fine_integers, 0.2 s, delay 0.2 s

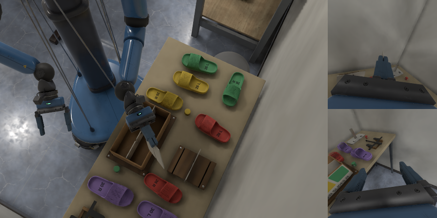R 316 -224 145, 85 -22 -47, -26 -97 0, 94. L 543 93 268, 100 8 5, 7 -99 12, 2. Base. Camera 779 24 1367, -29 13 -95, 41 91 0
31595,-22393,14526,25652,-3383,15412,9400,54264,9274,26850,21343,2103,22612,184,0,0,0

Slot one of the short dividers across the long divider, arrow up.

31604,-22396,14520,25654,-3382,15410,9400,52212,7927,25242,23843,5537,21091,0,-26,-8,1
